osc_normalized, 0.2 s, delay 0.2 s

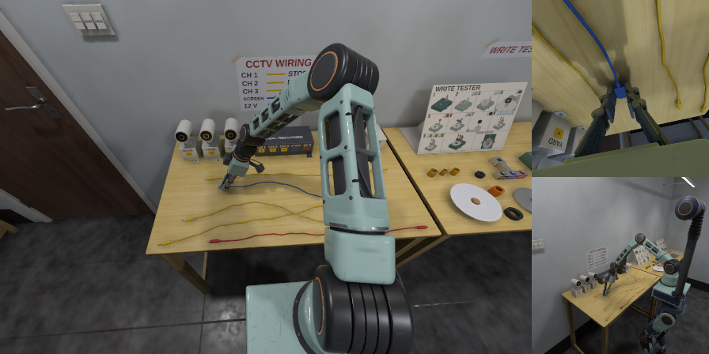R 525 254 32, 1 43 -90, -100 2 0, 20. Base. Camera -4 130 738, 62 -4 -79, -7 -100 0

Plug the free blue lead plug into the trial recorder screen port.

[0.017, -0.124, 0.298, -0.001, 0.000, -0.279, 1.00, 0.000, 0.000, 0.000]
